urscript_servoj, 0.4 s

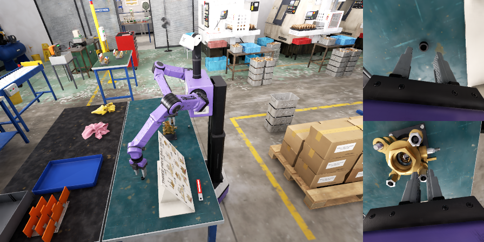R joints 113 -6 75 110 -50 -78 40, 262 115 158, 0 0 -100, -100 -2 0, 18. L joints 130 42 -5 86 -23 -47 67, 481 499 55, 0 0 -100, -90 44 0, 44. Torso joints 820. Base. Camera 236 1339 982, -3 -83 -55, -100 8 -6
servoj([1.9760, -0.1001, 1.3040, 1.9150, -0.8774, -1.3700, 0.6976]) # right
rq_move(207) # right
servoj([2.2776, 0.7394, -0.0810, 1.5012, -0.3962, -0.8255, 1.1624]) # left
rq_move(135) # left
set_torso([0.820])
set_base([0.000, 0.000, 0.0000])

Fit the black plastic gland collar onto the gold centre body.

servoj([1.9762, -0.0991, 1.3030, 1.9143, -0.8780, -1.3696, 0.7005]) # right
rq_move(254) # right
servoj([2.1759, 0.7336, -0.0456, 1.4771, -0.4062, -0.7551, 1.1470]) # left
set_base([0.000, 0.000, 0.0002])
